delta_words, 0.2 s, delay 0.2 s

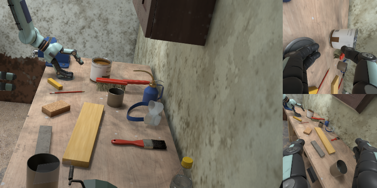R -366 488 956, 68 31 67, 73 -41 -55, 152, tips 0 -92 177, 15 90 178, -15 90 178. L -236 733 1749, 84 53 8, 53 -85 5, 66, tips 0 46 177, 15 -43 178, -15 -43 178. Camera 1672, 7 43 90, 99 -17 0

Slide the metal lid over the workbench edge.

R right 0 L left 46 down 2 near 5 tipaway 0 open 2t500500500i500497500m500497500
